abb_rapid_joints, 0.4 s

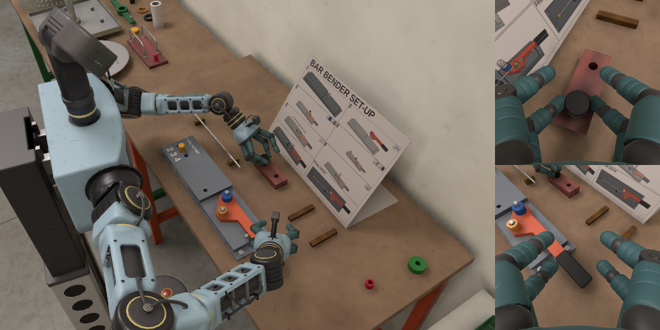R joints 42 105 -66 126 148 -31 11, 407 -264 164, 43 70 -57, 85 -53 0, 47, tips 19 -32 131, 19 31 131, -19 30 131, -19 -31 131. L joints 20 32 -31 100 -114 52 -125, 537 74 59, 42 -69 -58, -85 -52 0, 45, tips 19 31 131, 19 -31 131, -19 -19 130, -19 20 130. Torso joints 767. Base. Camera 84 -869 1145, 26 63 -73, 93 -38 0
T_ROB_R: MoveAbsJ [42.4,105.1,-65.6,126.4,148.2,-30.8,10.8], vmax, fine, tool0;
T_ROB_R: g_MoveTo 46.9;
T_ROB_R: Set_thumb [18.6,-31.7,131.3];
T_ROB_R: Set_index [18.6,31.3,131.2];
T_ROB_R: Set_middle [-18.6,30.2,130.5];
T_ROB_R: Set_ring [-18.6,-30.6,130.6];
T_ROB_L: MoveAbsJ [19.9,32.4,-30.7,99.6,-113.8,52.1,-124.7], vmax, fine, tool0;
T_ROB_L: g_MoveTo 45.2;
T_ROB_L: Set_thumb [18.5,30.7,131.4];
T_ROB_L: Set_index [18.6,-30.7,131.2];
T_ROB_L: Set_middle [-18.6,-19.4,130.3];
T_ROB_L: Set_ring [-18.6,19.6,130.0];
Set_torso [767.4];
Set_base [0.0,0.0,0.0];

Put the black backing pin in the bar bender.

T_ROB_R: MoveAbsJ [42.4,105.1,-65.6,126.5,148.3,-30.8,10.8], vmax, fine, tool0;
T_ROB_R: g_MoveTo 46.7;
T_ROB_R: Set_thumb [18.6,-31.5,131.3];
T_ROB_R: Set_index [18.6,31.6,131.1];
T_ROB_R: Set_middle [-18.6,30.1,130.5];
T_ROB_R: Set_ring [-18.6,-30.5,130.6];
T_ROB_L: MoveAbsJ [20.5,32.8,-29.2,102.3,-114.2,54.8,-122.6], vmax, fine, tool0;
T_ROB_L: g_MoveTo 45.0;
T_ROB_L: Set_thumb [18.5,31.0,131.4];
T_ROB_L: Set_middle [-18.6,-2.0,123.3];
T_ROB_L: Set_ring [-18.6,2.0,122.9];
